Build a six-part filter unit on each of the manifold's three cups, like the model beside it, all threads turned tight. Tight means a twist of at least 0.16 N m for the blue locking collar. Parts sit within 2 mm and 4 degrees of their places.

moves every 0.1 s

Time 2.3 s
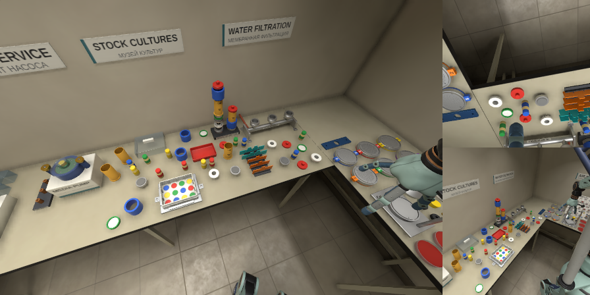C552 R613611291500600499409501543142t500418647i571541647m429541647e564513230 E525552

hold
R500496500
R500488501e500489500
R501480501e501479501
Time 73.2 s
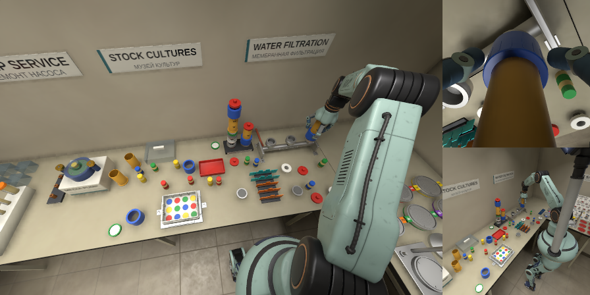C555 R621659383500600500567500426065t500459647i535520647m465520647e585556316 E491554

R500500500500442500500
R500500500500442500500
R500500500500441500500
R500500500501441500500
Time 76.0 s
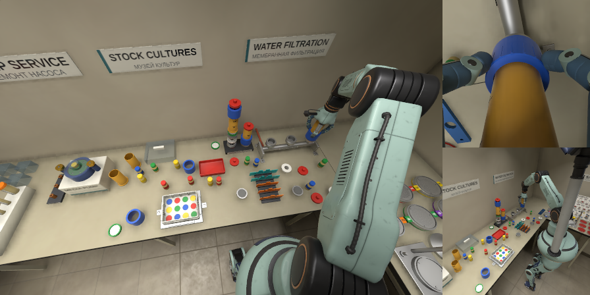C555 R621659384500600500556500583054t500467646i530517646m468519646e585556316 E491554

R502499499500559500500
R502499498500559501500
R502499498500559501500m514487495
R501499498500559500500
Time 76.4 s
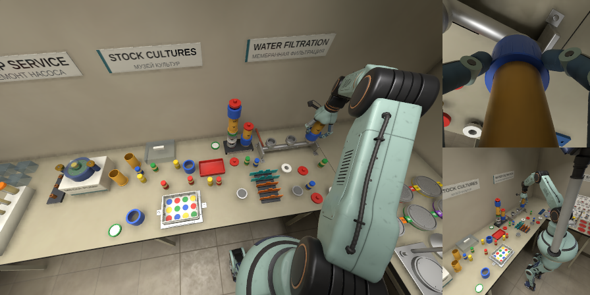C555 R621659384500600500599500510054t500467647i531516646m469518646e585556316 E491554

R501499497499559500500
R501499497500559501500i482495494m513488495
R500499497500559501500
R500499497500559501500
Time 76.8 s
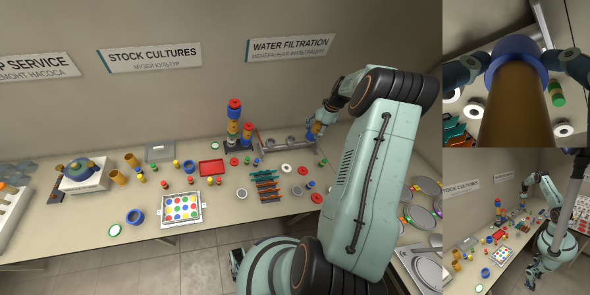C555 R621659384500600500563500422054t500466647i530516646m468517646e585556316 E491554

R500499497499558500500
R499499497499557500500
R498499497500553501500
R498499497500544501500t500511497i487496497m510492497
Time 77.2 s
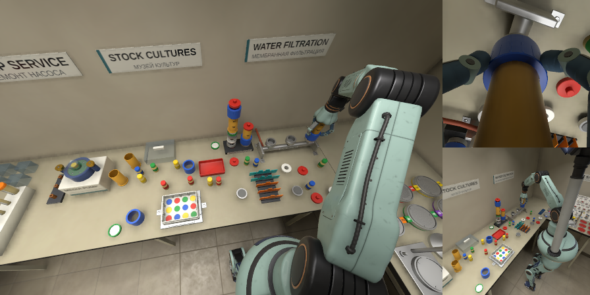C555 R621659384500600500487500401054t500465647i529516646m468516646e585556316 E491554

R498499498500526500500t500504499i496499499m504497499
R498499498500509500500t500499500i501501500m499501500
Rt500497500i503502500m498502500
Rt500496500i504503500m496503500
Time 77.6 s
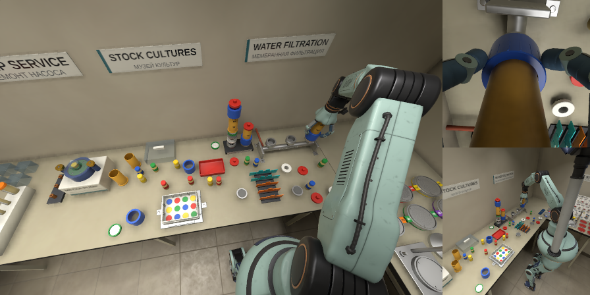C555 R621659383500600500472500404059t500461647i532516646m466517646e585555316 E491554

hold
Ri502502500m499501500
Ri501501500
Ri501502500m501501500
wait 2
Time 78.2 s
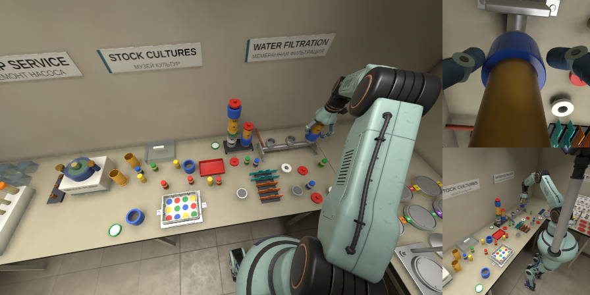C555 R621659383500600500472500404065t500460647i535520646m465520646e585555316 E491554

R500500500500482500500
R500500500500463500500
R500500500500451499500
R500500500500445499500
